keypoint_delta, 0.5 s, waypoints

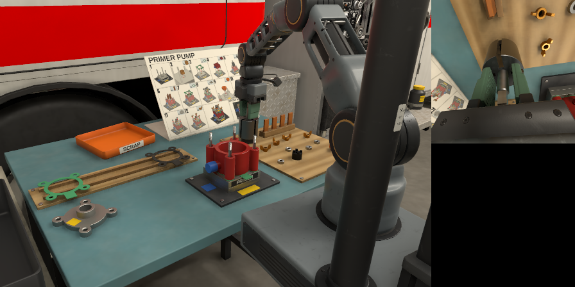R 112 366 1109, 0 100 0, 60 0 -80, 28. Base. Camera 466, 0 39 92, 100 -1 0

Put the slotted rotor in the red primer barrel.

R500500500517500477483500522 B500500500
